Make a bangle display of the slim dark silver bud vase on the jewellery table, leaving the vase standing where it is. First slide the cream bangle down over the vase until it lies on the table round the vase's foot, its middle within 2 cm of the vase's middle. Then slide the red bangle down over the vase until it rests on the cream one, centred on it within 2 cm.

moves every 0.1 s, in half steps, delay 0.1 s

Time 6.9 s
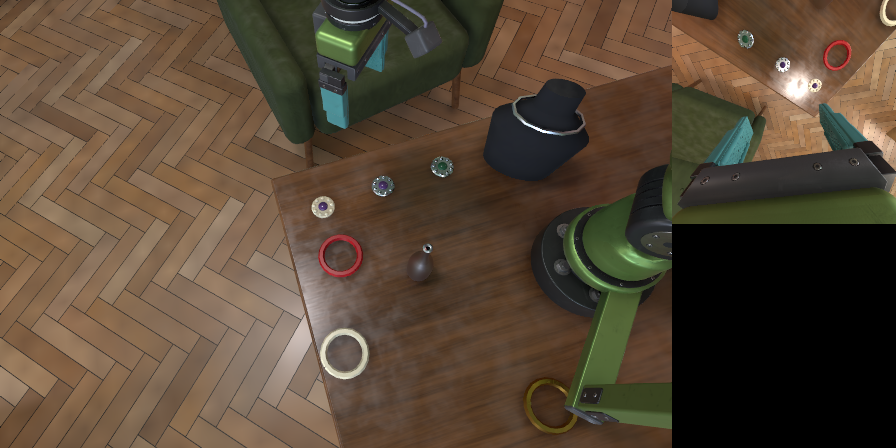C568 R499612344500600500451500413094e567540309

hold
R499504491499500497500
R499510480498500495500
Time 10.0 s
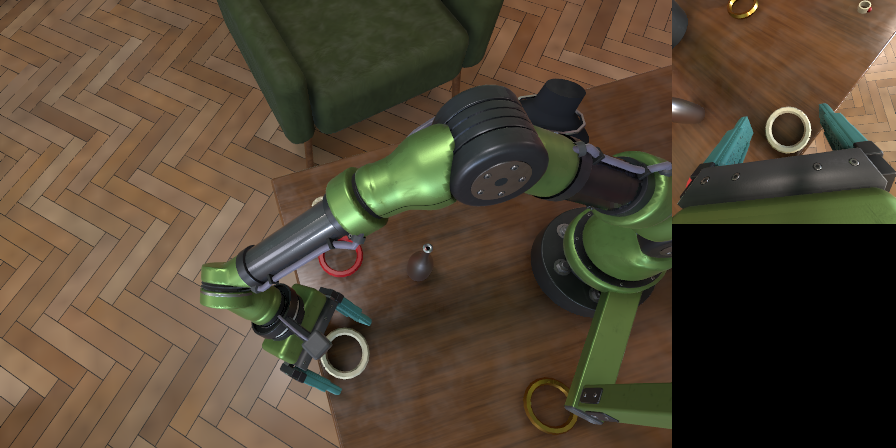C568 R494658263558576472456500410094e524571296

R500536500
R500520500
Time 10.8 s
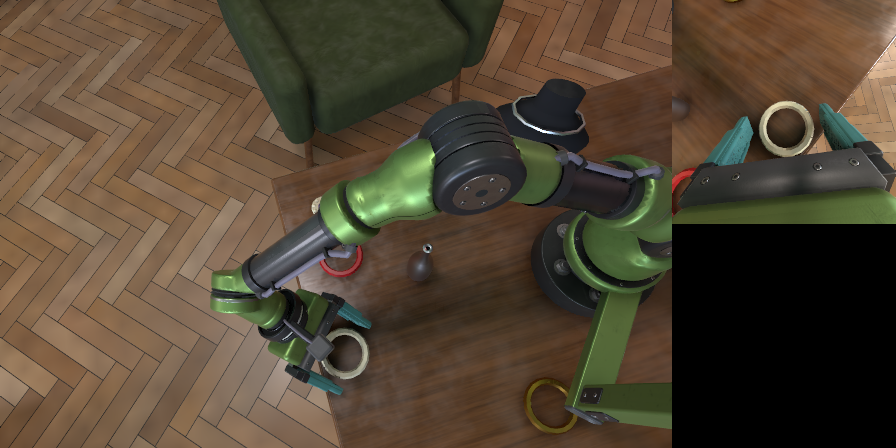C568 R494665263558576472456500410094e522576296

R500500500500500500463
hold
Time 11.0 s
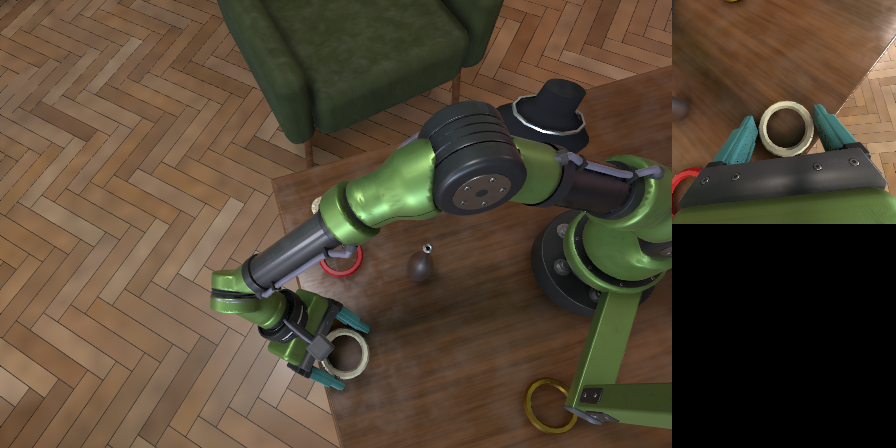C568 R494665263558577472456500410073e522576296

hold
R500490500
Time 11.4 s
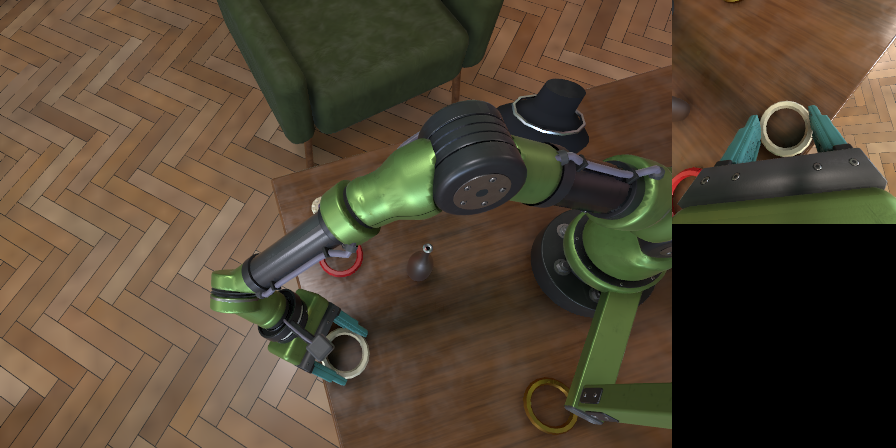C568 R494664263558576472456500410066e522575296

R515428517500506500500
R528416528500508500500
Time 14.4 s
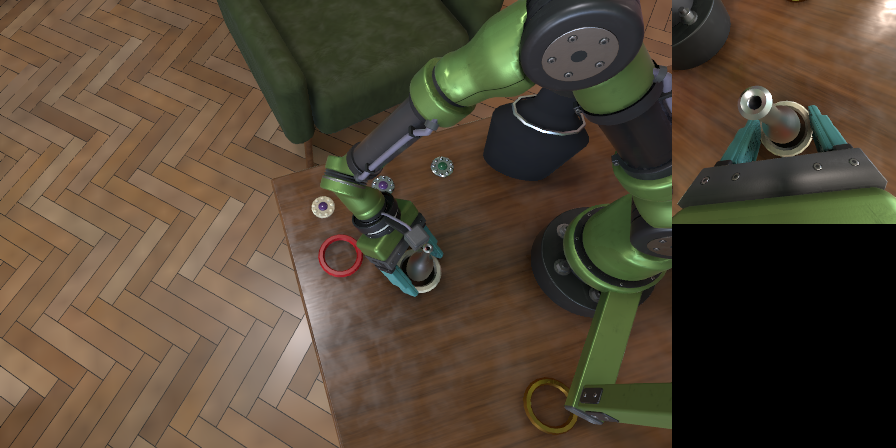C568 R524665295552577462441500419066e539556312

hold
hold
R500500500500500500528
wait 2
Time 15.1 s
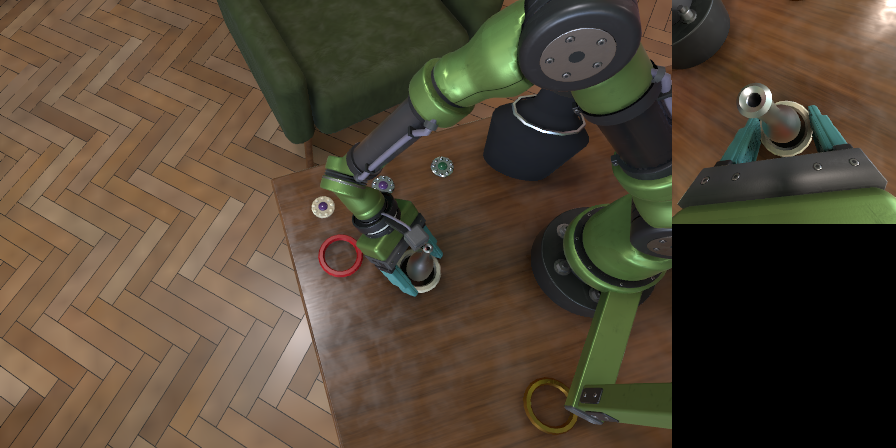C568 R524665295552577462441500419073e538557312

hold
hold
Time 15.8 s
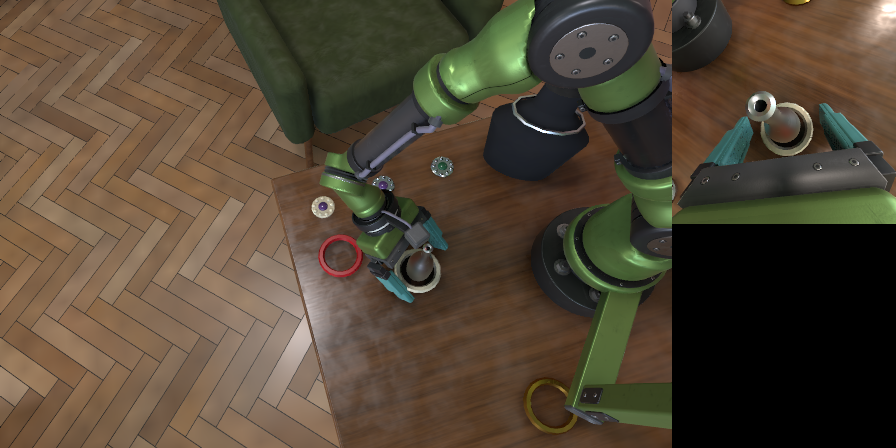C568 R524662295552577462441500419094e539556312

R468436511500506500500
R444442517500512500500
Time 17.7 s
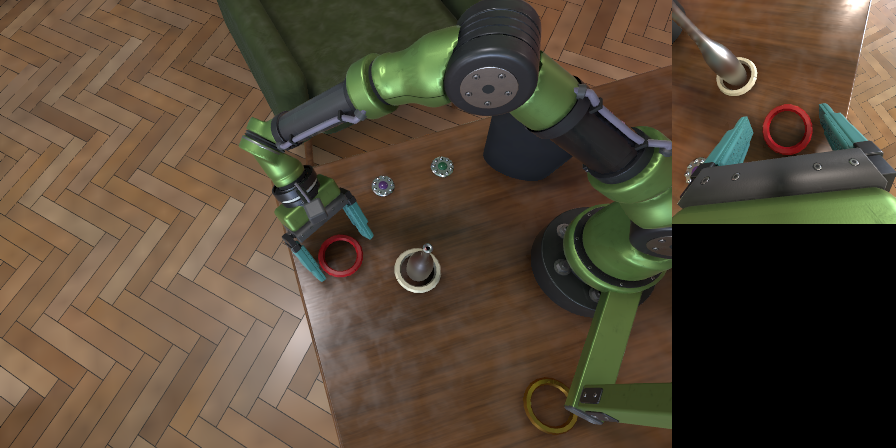C568 R492662302543576452425500434094e528570317

R498514499
hold
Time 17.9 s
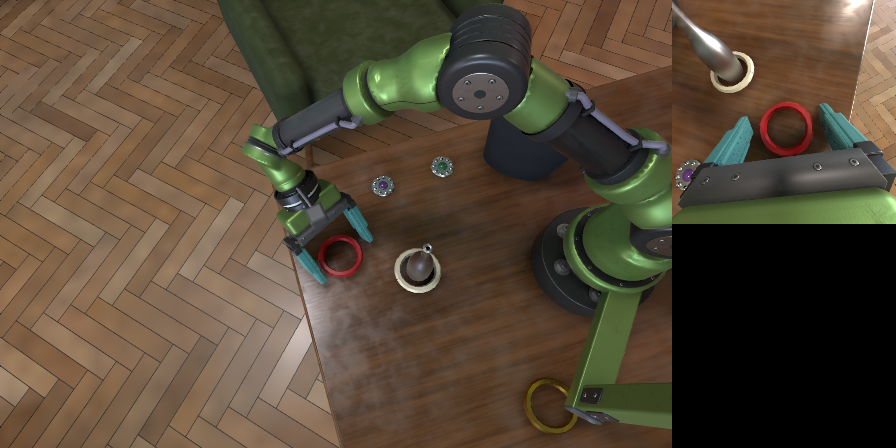C568 R492665302543576452425500434094e527572317

R500500500
hold
R500500500500502500460
R500500500500502500460
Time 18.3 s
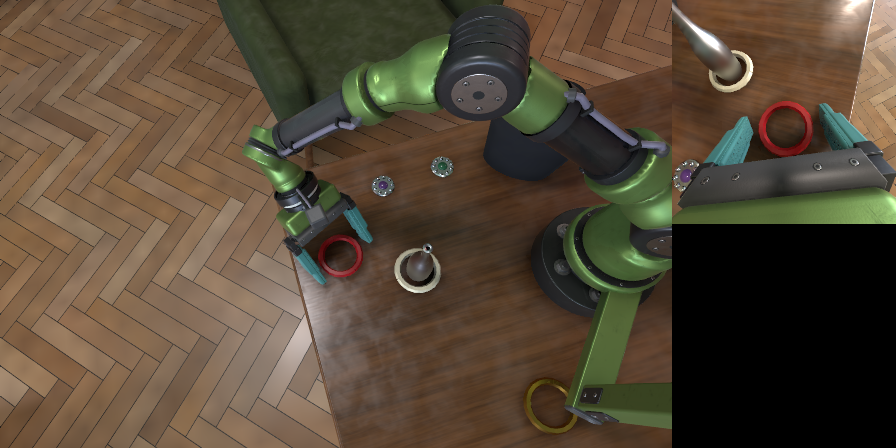C568 R492665302543576452425500434094e527572317

R502500501500500500460
R500500500500500500464
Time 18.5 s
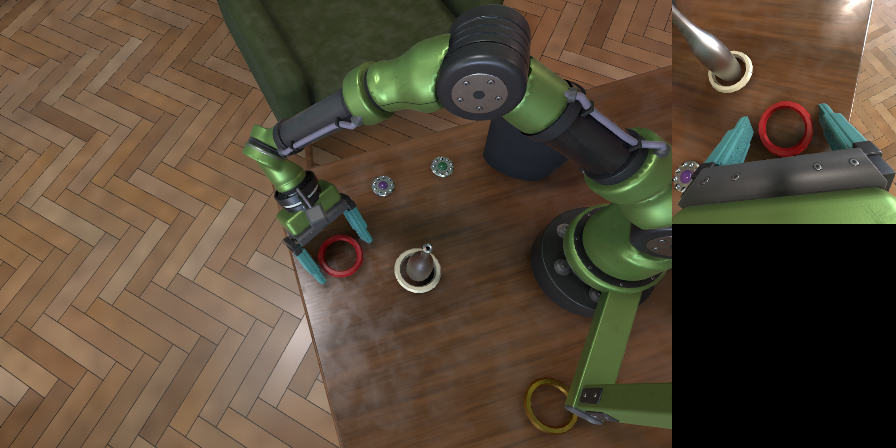C568 R492665302542576451425500434086e527572317

R500500500
hold
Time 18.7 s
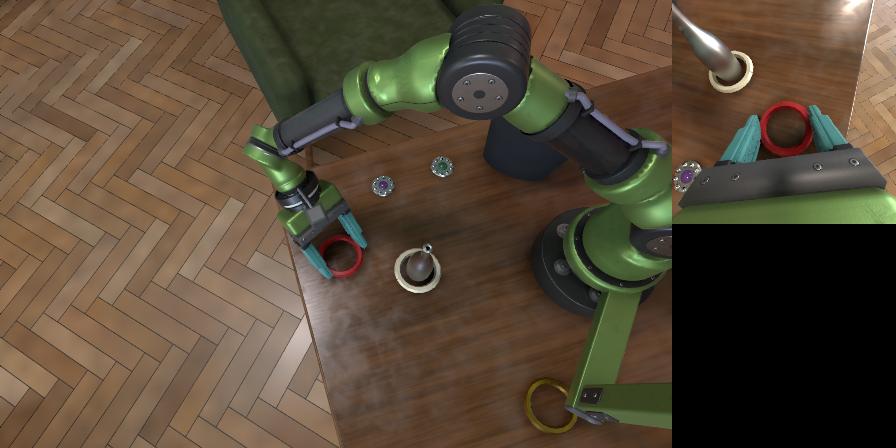C568 R492665302542576451425500434066e527572318

R500498500
R500486500
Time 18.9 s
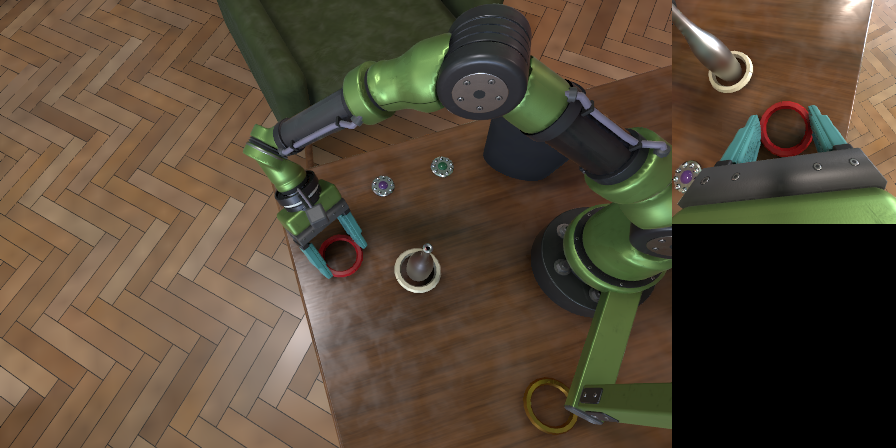C568 R492665302542576451425500434066e527572318

R500472500
R504448500
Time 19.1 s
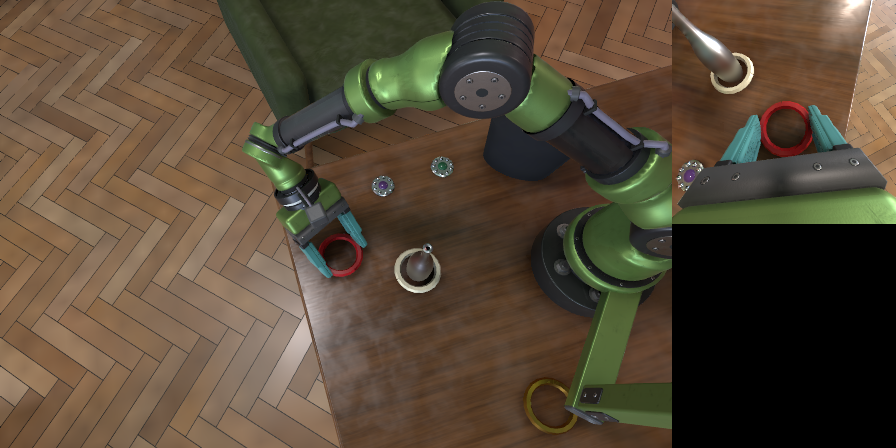C568 R492663302542577451425500434066e527571317

R507428498
R517416496
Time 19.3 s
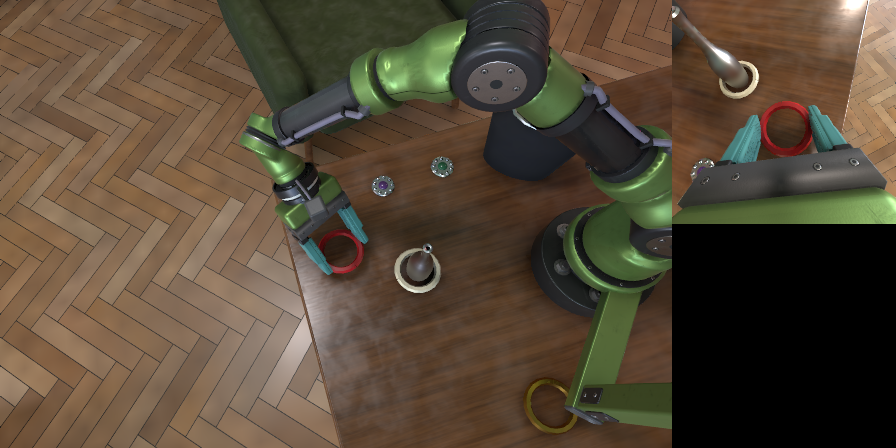C568 R492656302542577451424500434066e529568317

R528414494
R545418490
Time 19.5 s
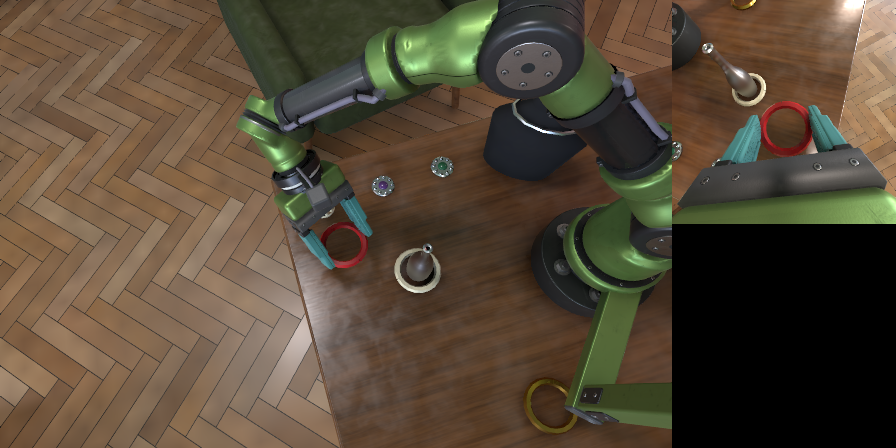C568 R495647301542577451424500434066e533563316

R559426487
R573442483
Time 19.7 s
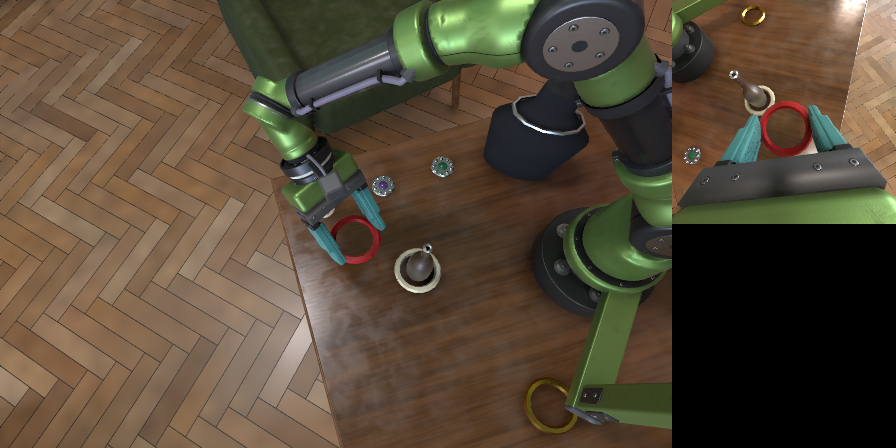C568 R500639300542577451424500434066e539556314

R582458483
R582474483
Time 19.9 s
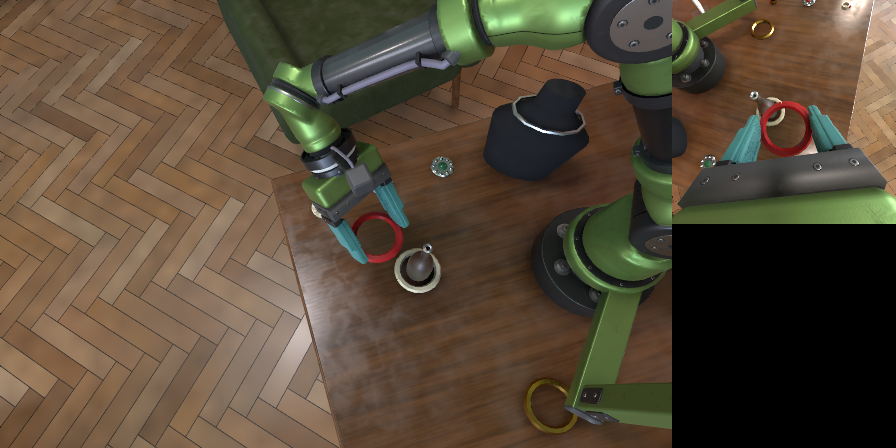C568 R508633298542577451424500434066e547550312

R576486482
R558496488
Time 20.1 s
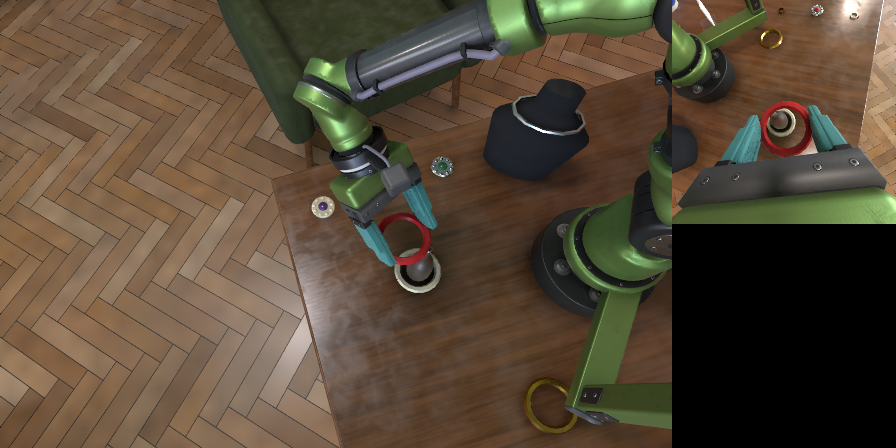C568 R517631296542577451424500434066e555545310

R539500494
R519500497
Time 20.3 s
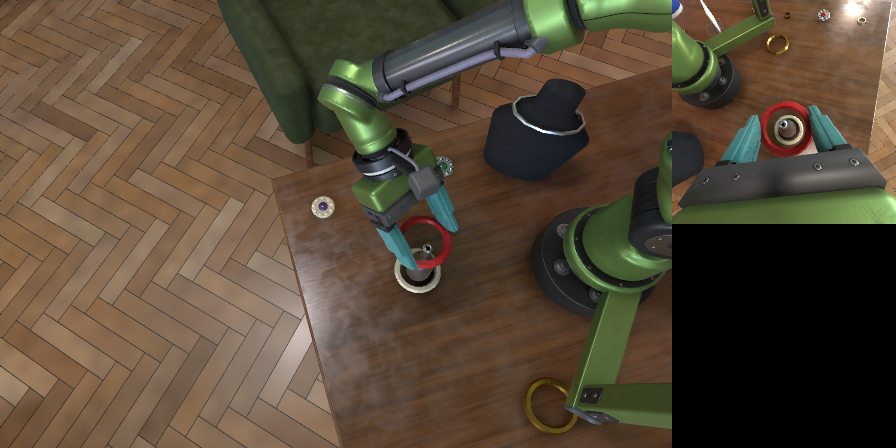C568 R523630295542577451425500434066e560542308

hold
hold
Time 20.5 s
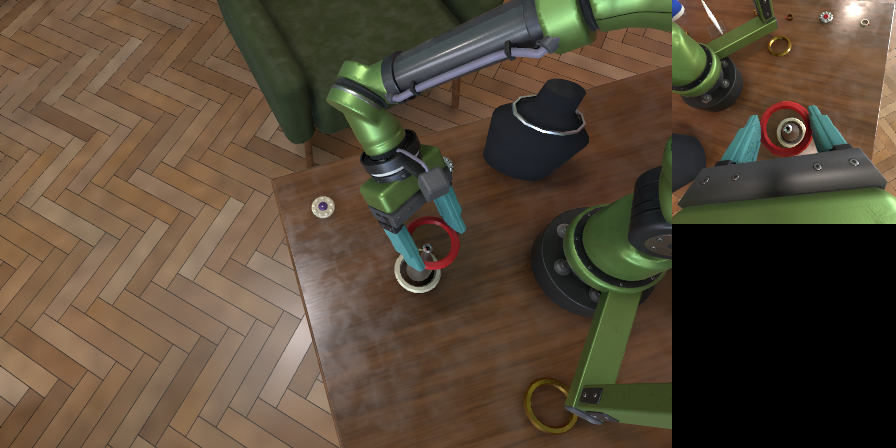C568 R524630295542576451425500434066e561541307

R500514500
R502528501
R502546501
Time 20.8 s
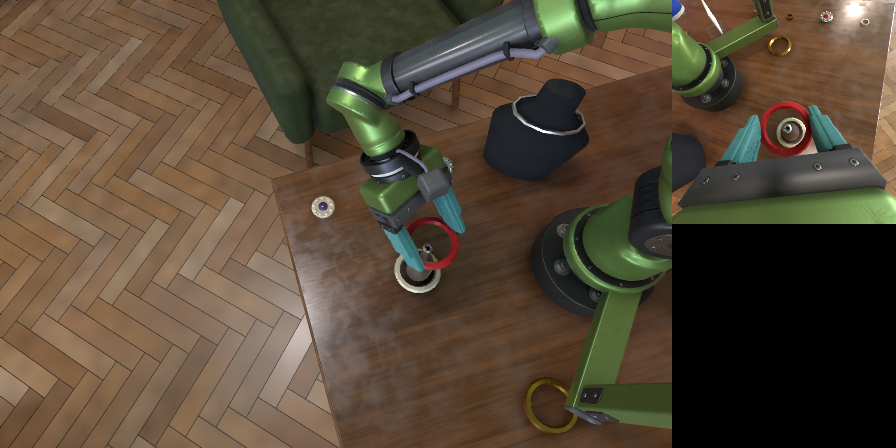C568 R524631295542576451425500434066e561542308

R500558500
R501566498
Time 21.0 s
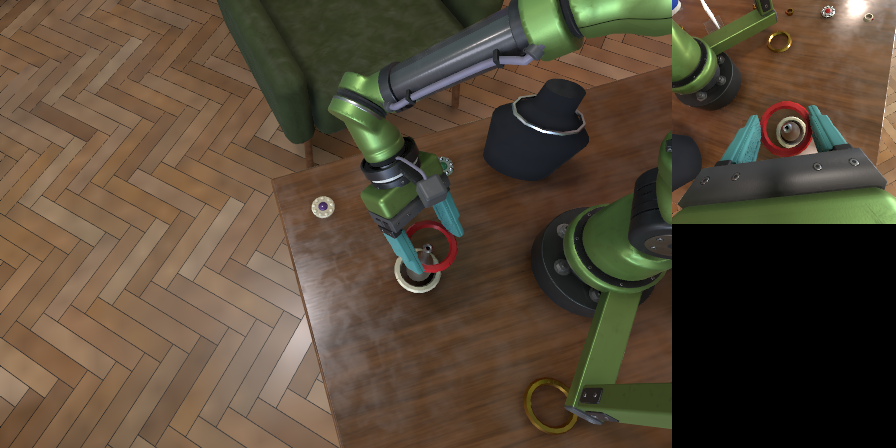C568 R524636295542576451425500434066e558543309

R500568500
R500568500
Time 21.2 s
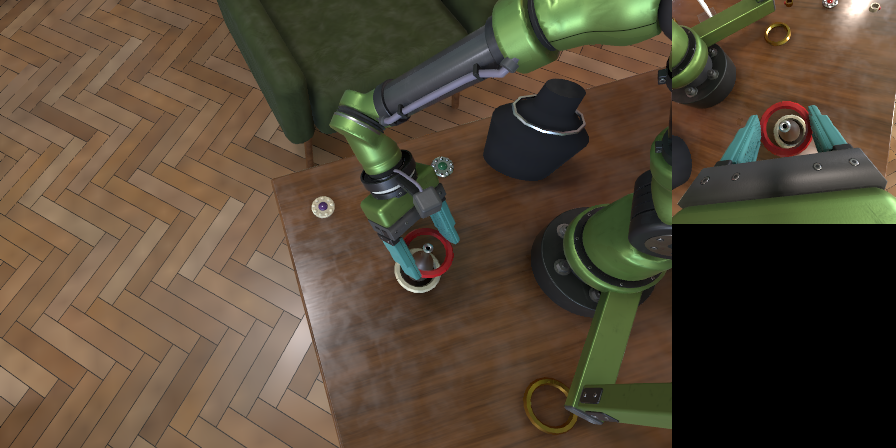C568 R524643294543576451425500434066e554545310

R500566500
R500556500
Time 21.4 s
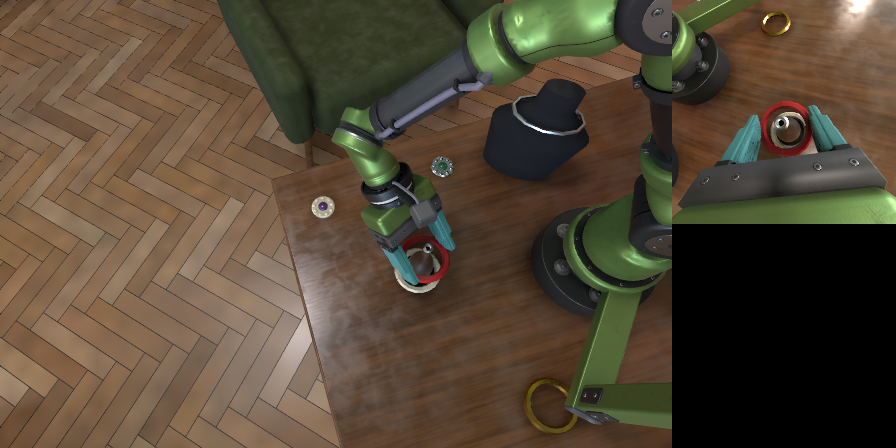C568 R524651295543576451425500434066e550548311

R500546500
R500534500
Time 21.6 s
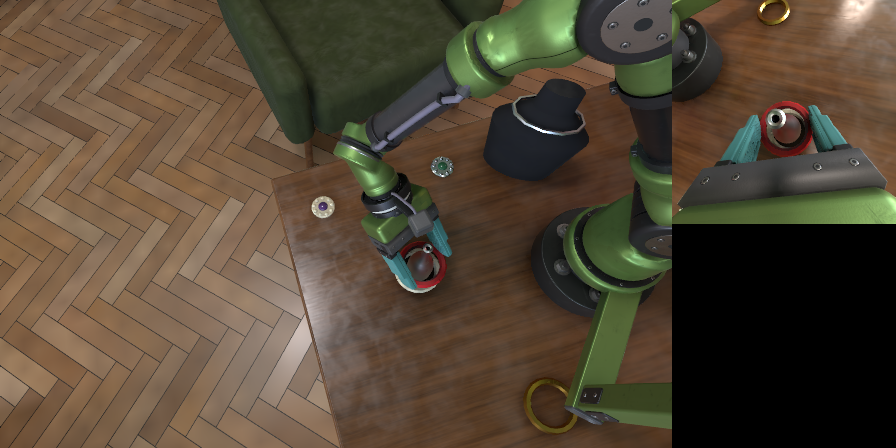C568 R524657294543576451425500434066e546551313

R500522500
hold
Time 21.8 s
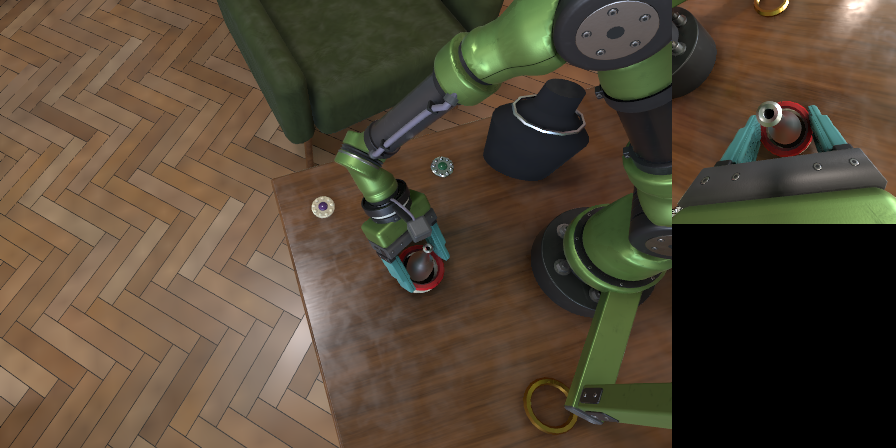C568 R524661294542576451425500434066e543553314

R499502502
hold
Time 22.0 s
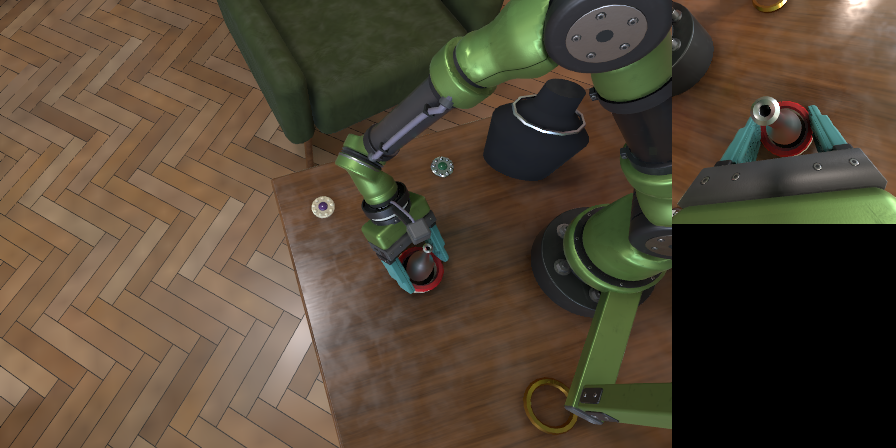C568 R524662294542576451425500434066e542554314

hold
R500500500500500500528
hold
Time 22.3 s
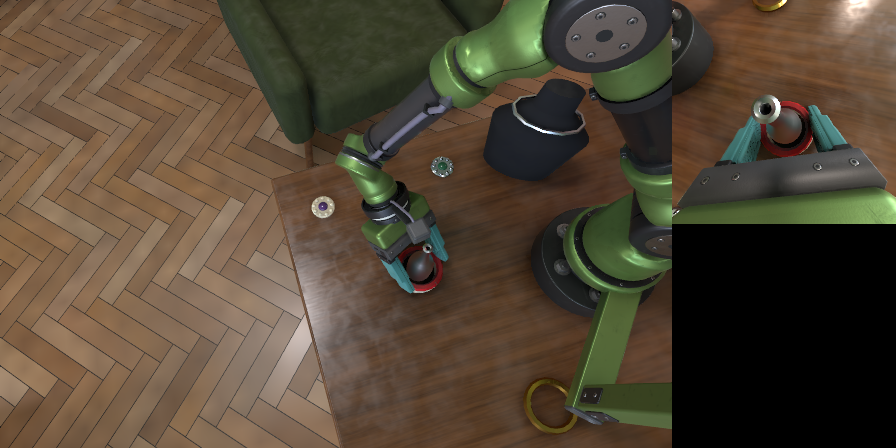C568 R524662295542576451425500434066e542554314

hold
hold
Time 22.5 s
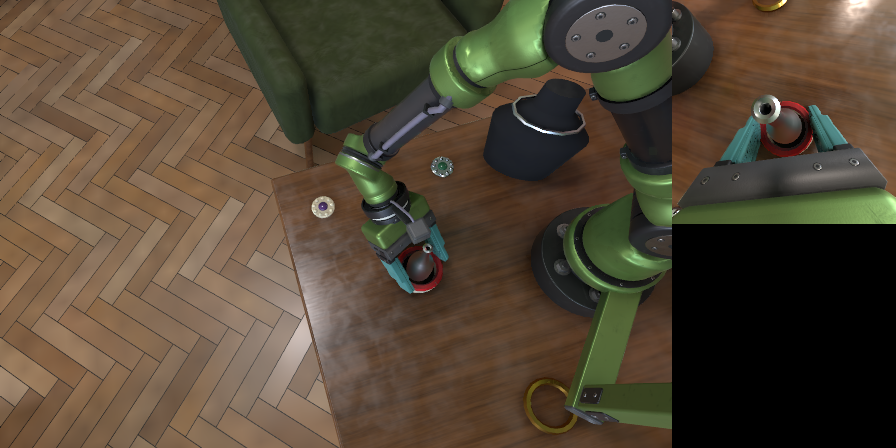C568 R524662295542576451425500434074e542554314

hold
hold
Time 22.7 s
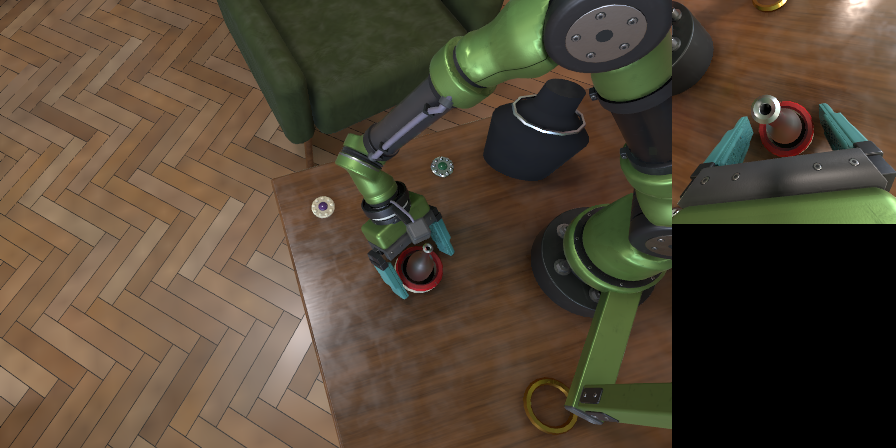C568 R524662295542576451425500434094e542554314

R500498500
R500486500
R497468503
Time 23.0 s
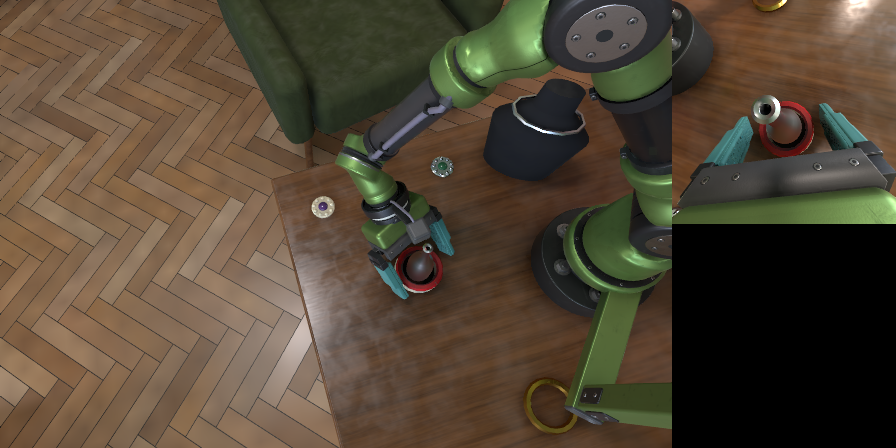C568 R524662295542576451425500434094e542554314

R492444510
R485424516
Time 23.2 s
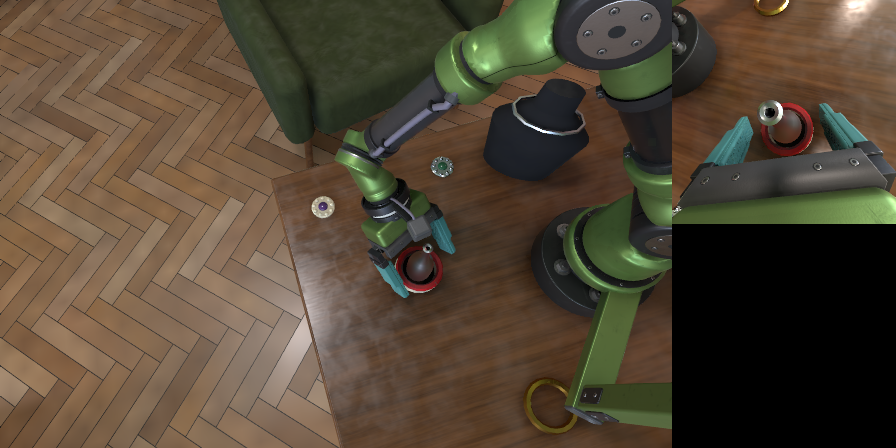C568 R524659295542577451425500434094e544552313

R477414525
R470412533
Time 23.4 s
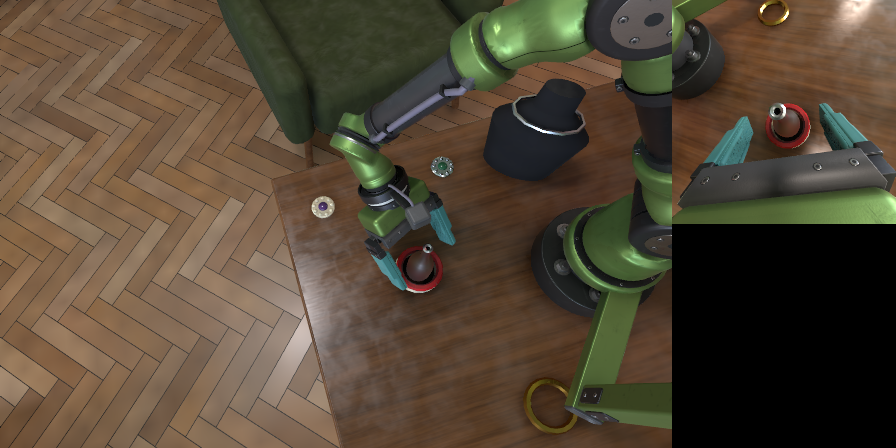C568 R523651297542577451424500434094e549549312

R466416536
R466426536
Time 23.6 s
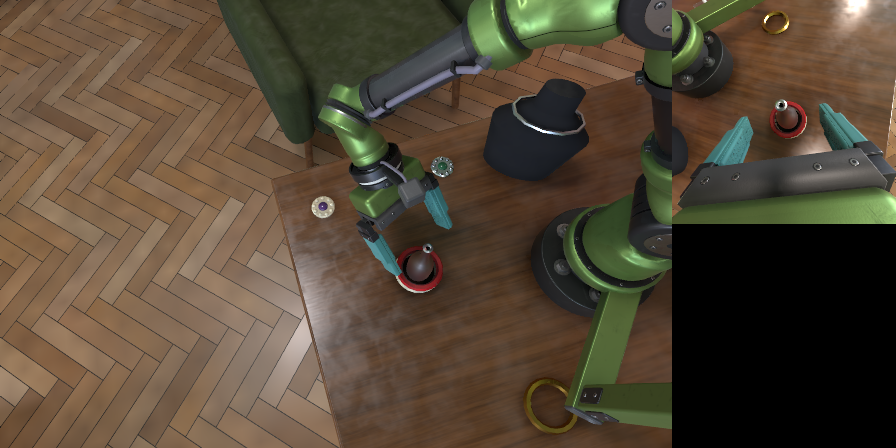C568 R519641300542577451424500434094e552547312

R473446530
R484466519
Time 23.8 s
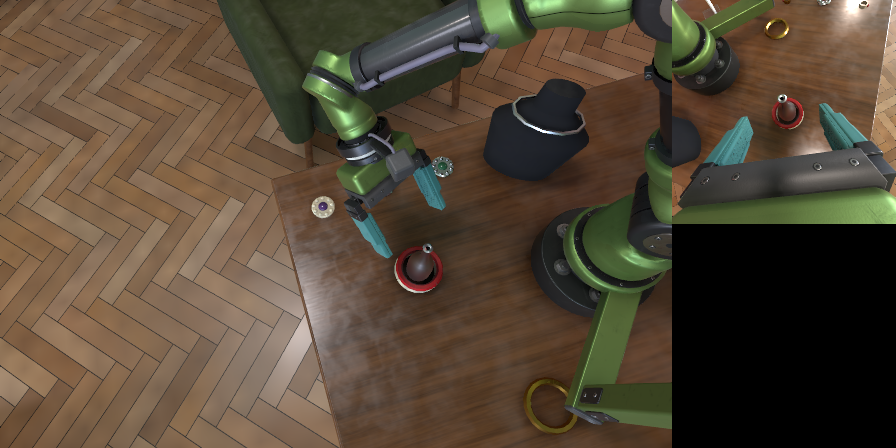C568 R516633304542577451424500434094e554546313

R492484510
hold
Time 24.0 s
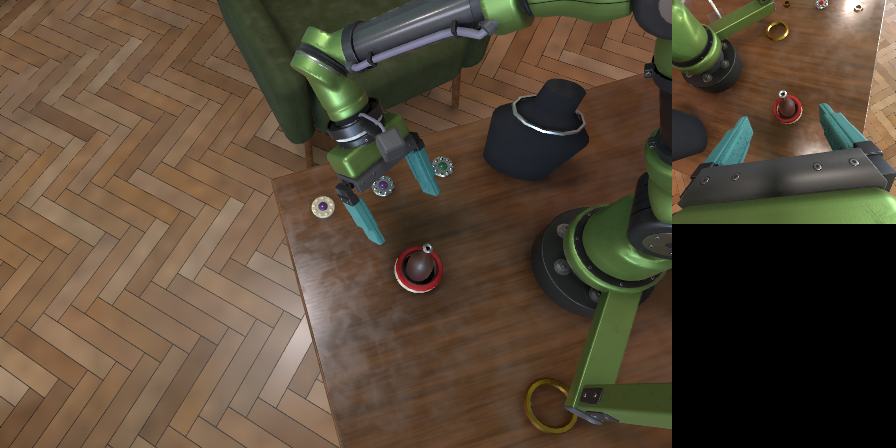C568 R514629306542577451424500434094e554546313

R500500500
hold
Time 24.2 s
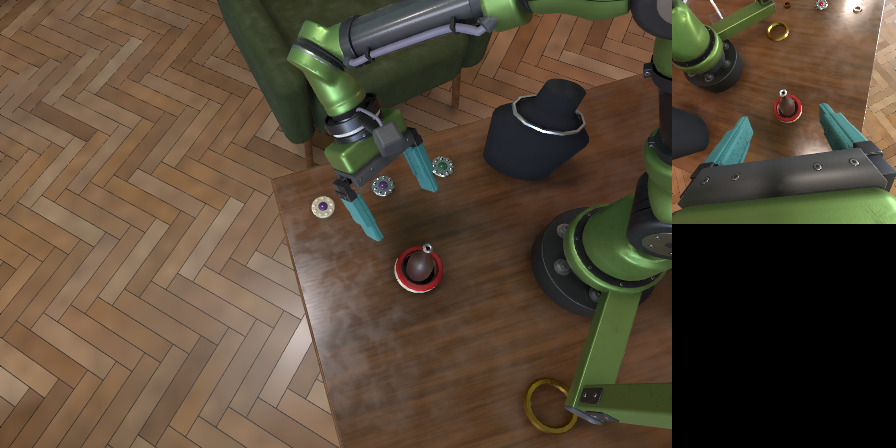C568 R513628307542577451425500434094e554546313

hold
hold
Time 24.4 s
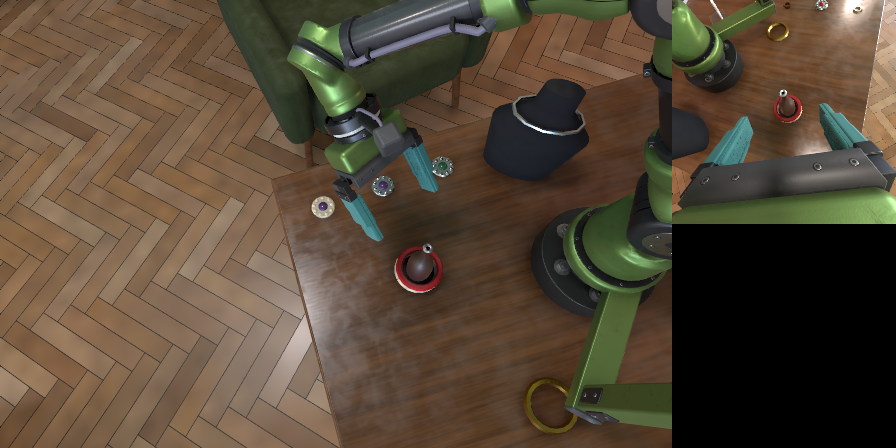C568 R514628307542577451425500434094e554546313

hold
hold
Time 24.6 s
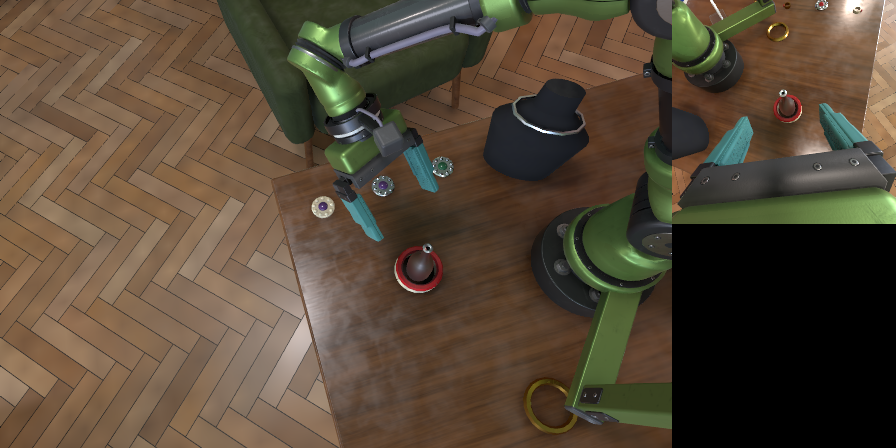C568 R514628307542576451425500434094e554546313

hold
hold
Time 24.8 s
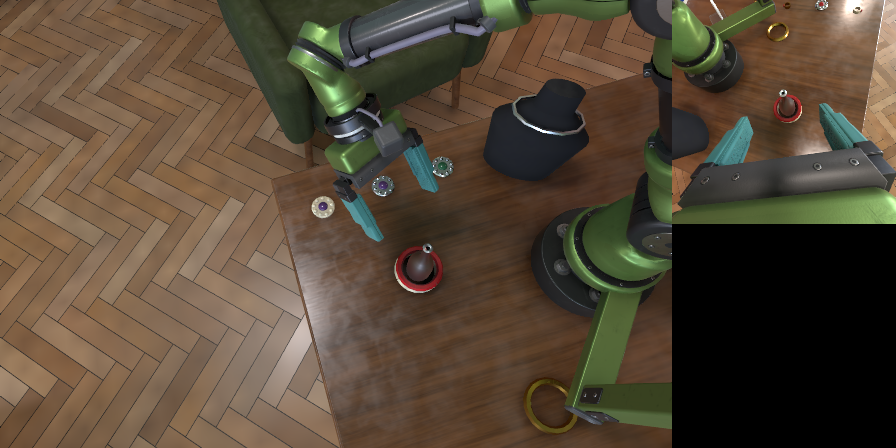C568 R514628307542576451425500434094e554546313

done
